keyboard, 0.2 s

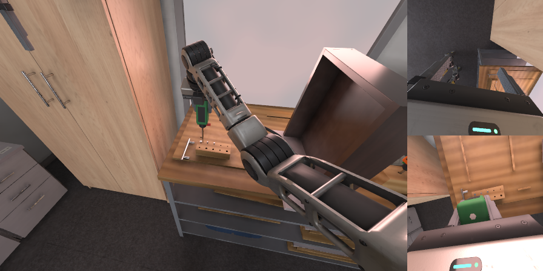R -2 302 491, 7 93 37, 98 0 -19, 42. L -432 80 354, -3 100 1, 38 0 93, 110. Base. Camera 541, 0 66 75, 100 0 0

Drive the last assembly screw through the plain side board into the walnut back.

R> x10
